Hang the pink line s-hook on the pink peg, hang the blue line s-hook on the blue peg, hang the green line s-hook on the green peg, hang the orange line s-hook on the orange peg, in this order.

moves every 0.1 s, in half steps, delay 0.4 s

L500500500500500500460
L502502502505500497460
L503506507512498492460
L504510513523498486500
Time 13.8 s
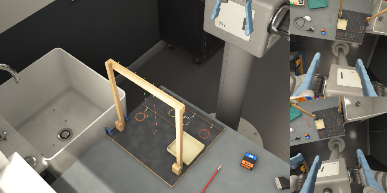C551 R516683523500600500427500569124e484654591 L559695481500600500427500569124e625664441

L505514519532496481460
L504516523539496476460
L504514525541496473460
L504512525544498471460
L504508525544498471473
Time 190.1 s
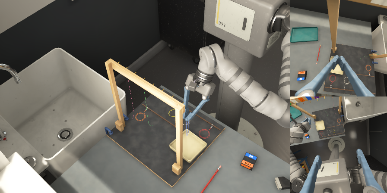C551 R516683523500600500427500569124e484654591 L519770437464585461426500567000e607751425

hold
hold
hold
hold
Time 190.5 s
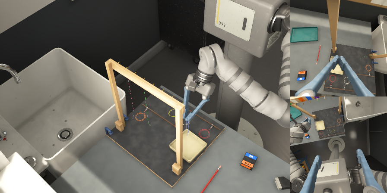C551 R516683523500600500427500569124e484654591 L519770437464585461426500567000e607751425

hold
hold
hold
hold
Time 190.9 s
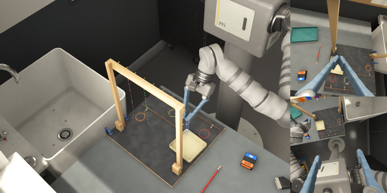C551 R516683523500600500427500569124e484654591 L519770437464585461426500567000e607751425

hold
hold
hold
hold
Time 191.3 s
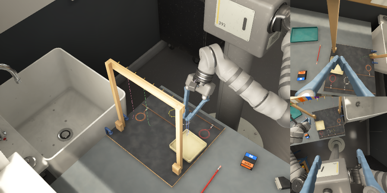C551 R516683523500600500427500569124e484654591 L519770437464585461426500567000e607751425

hold
hold
hold
hold
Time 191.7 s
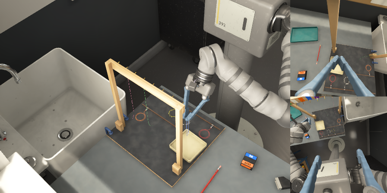C551 R516683523500600500427500569124e484654591 L519770437464585461426500567000e607751425

hold
hold
hold
hold
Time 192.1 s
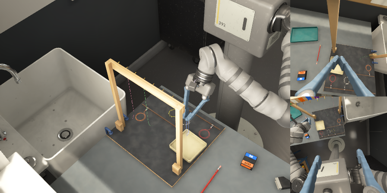C551 R516683523500600500427500569124e484654591 L519770437464585461426500567000e607751425

hold
hold
hold
hold
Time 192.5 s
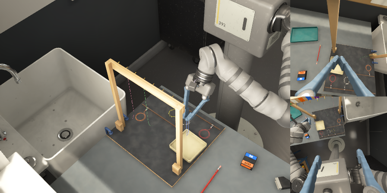C551 R516683523500600500427500569124e484654591 L519770437464585461426500567000e607751425

hold
hold
hold
hold
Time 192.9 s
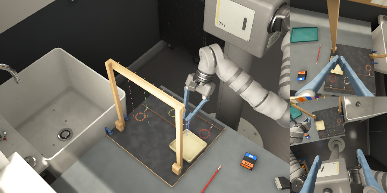C551 R516683523500600500427500569124e484654591 L519770437464585461426500567000e607751425

hold
hold
hold
hold
